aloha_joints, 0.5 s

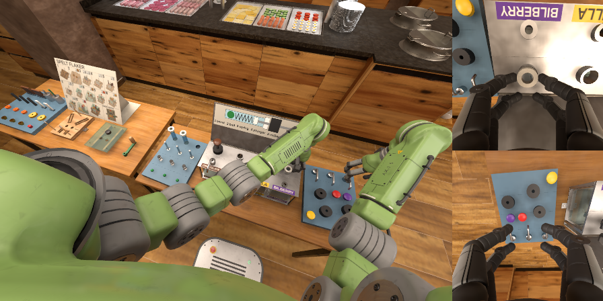R joints 24 -4 73 47 115 154 3, 494 -380 235, 0 0 -100, 4 100 0, 46, tips 18 -31 147, 18 31 146, -18 31 146, -18 -31 146. L joints -38 33 27 40 136 124 82, 529 -145 157, 0 1 -100, 4 100 1, 33, tips 18 24 147, 18 -25 147, -18 -17 145, -18 17 145. Torso joints 780. Base. Camera 101 18 833, 52 16 -84, 28 -96 0
[-0.656, 0.579, 0.471, 0.694, 2.376, 2.170, 1.427, 0.26, 0.018, 0.024, 0.147, 0.018, -0.025, 0.147, -0.018, -0.017, 0.145, -0.018, 0.017, 0.145, 0.414, -0.075, 1.273, 0.815, 2.004, 2.687, 0.056, 0.37, 0.018, -0.031, 0.147, 0.018, 0.031, 0.146, -0.018, 0.031, 0.146, -0.018, -0.031, 0.146, 0.780, 0.000, 0.000, 0.000]

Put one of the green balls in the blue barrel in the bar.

[-0.652, 0.560, 0.527, 0.700, 2.335, 2.237, 1.382, 0.35, 0.018, 0.030, 0.147, 0.018, -0.030, 0.147, -0.018, -0.029, 0.147, -0.018, 0.029, 0.147, 0.414, -0.077, 1.275, 0.816, 2.004, 2.687, 0.056, 0.37, 0.018, -0.031, 0.147, 0.018, 0.031, 0.147, -0.018, 0.031, 0.147, -0.018, -0.031, 0.147, 0.780, 0.000, 0.000, 0.000]
